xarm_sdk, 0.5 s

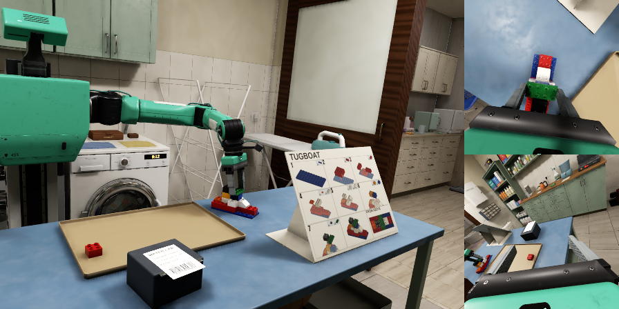R 569 -209 228, 83 48 -27, 39 -86 -33, 110. L 568 536 81, 17 8 -98, 43 -90 0, 63. Base. Camera 1438 -189 431, -77 61 -20, 61 79 8
right.set_servo_cartesian([569.2, -208.5, 227.6, -129.1, -64.9, -23.6])
right.set_gripper_position(850)
left.set_servo_cartesian([568.4, 536.3, 81.3, -180.0, -11.0, 25.7])
left.set_gripper_position(487)
base.move(0.0, 0.0, 0.0)

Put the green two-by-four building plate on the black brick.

right.set_servo_cartesian([569.2, -208.6, 227.5, -129.0, -64.9, -23.7])
left.set_servo_cartesian([568.8, 535.6, 73.7, -179.7, -10.5, 25.6])
left.set_gripper_position(410)
base.move(-0.1, 0.0, 0.0)
